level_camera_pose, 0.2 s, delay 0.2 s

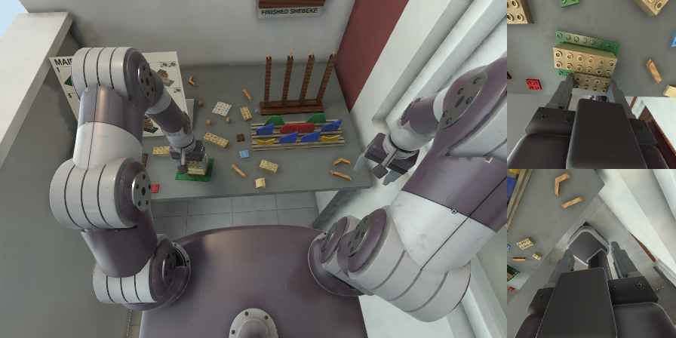R 321 570 295, 0 100 1, 85 0 -53, 71. L -205 718 398, 0 100 0, 100 0 -10, 62. Base. Camera 789, 0 88 47, 100 0 0
R580642324500600501585500447071 L449679349500600500600500490062 B500500500

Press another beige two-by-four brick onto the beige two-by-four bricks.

R580642323500600501585500447071 L449681349501600499600499490052
